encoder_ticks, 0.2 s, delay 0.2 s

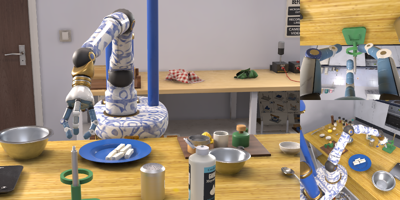R joints -7 37 -31 81 39 35 -95, 714 -142 187, 57 -8 -82, 49 83 26, 41, tips 0 -29 146, 24 14 146, -24 14 146. Torso joints 580. Base. Camera 2168 -21 641, -97 7 -24, 7 100 -1
1971,2472,1693,2973,2492,2447,967,41,0,-29,146,24,14,146,-24,14,146,580,0,0,2048

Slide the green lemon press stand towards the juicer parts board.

1992,2619,1707,2767,2514,2441,1071,43,0,-30,146,25,15,146,-25,15,146,580,0,0,2048
